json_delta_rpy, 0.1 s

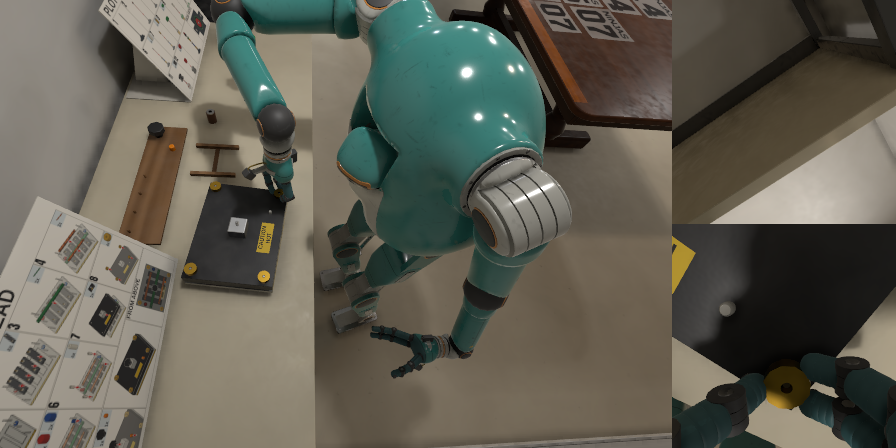R 289 -94 826, 0 0 -100, 30 -95 0, 17, tips 0 -17 145, 12 17 146, -12 16 146. L 102 323 610, 97 -19 14, 7 81 58, 126, tips 0 75 145, 12 -74 147, -12 -74 147. Base. Camera 380 392 1544, -24 -44 -86, -95 30 12

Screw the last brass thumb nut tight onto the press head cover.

{"right": {"position": {"x": 0.4, "y": 0.4, "z": 0.2}, "rotation": {"roll": 0.1, "pitch": -0.2, "yaw": -12.2}, "grip": 0.01, "index": {"index_x": 0.0, "index_y": 1.0, "index_z": 1.0}}}
